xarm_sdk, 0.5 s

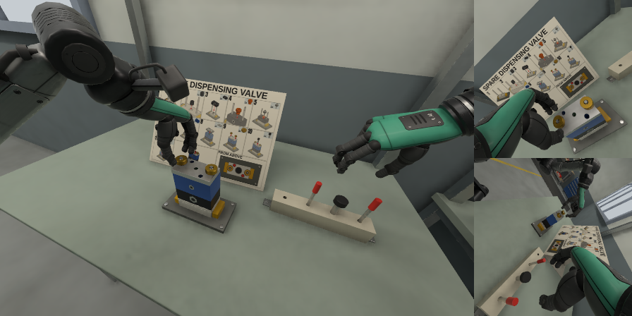R 378 -354 182, 25 -10 -96, 44 90 2, 64, tips 15 7 124, 23 86 125, 7 86 125, -10 40 66, -22 39 59. L 516 5 167, 0 -1 -100, -80 60 0, 37, tips 15 -21 124, 24 -73 126, 7 -72 125, -10 -40 66, -22 -39 60. Base. Head -16 22. Camera 206 -25 376, 77 -25 -59, -26 -96 7
right.set_servo_cartesian([377.6, -353.9, 181.7, 178.9, 15.9, 153.7])
right.set_gripper_position(564)
right.move_thumb(14.9, 7.3, 124.4)
right.move_index(23.3, 86.0, 125.2)
right.move_middle(6.7, 85.9, 125.0)
right.move_ring(-9.7, 40.2, 65.7)
right.move_little(-21.6, 39.3, 59.2)
left.set_servo_cartesian([515.8, 4.6, 167.3, -179.7, -0.2, -126.5])
left.set_gripper_position(324)
left.move_thumb(15.1, -21.1, 124.4)
left.move_index(23.7, -72.9, 125.7)
left.move_middle(6.7, -72.4, 125.0)
left.move_ring(-10.1, -40.2, 66.1)
left.move_little(-21.6, -38.7, 59.5)
base.move(0.0, 0.0, 0.0)
head.move(-15.8, 21.6)

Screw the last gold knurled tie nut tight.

right.set_servo_cartesian([377.3, -353.8, 181.5, 178.9, 15.9, 153.7])
right.set_gripper_position(561)
right.move_thumb(14.7, 6.7, 124.4)
right.move_index(23.3, 85.9, 125.2)
right.move_middle(6.7, 86.5, 124.9)
right.move_ring(-10.0, 40.3, 65.5)
right.move_little(-21.4, 39.2, 59.2)
left.set_servo_cartesian([516.1, 4.8, 159.1, -179.5, 0.2, -126.3])
left.set_gripper_position(286)
left.move_thumb(15.1, -24.1, 124.4)
left.move_index(23.7, -68.9, 125.7)
left.move_middle(6.7, -70.4, 125.0)
left.move_ring(-10.2, -40.2, 65.3)
left.move_little(-21.3, -38.7, 59.7)
base.move(0.1, -0.1, 0.0)
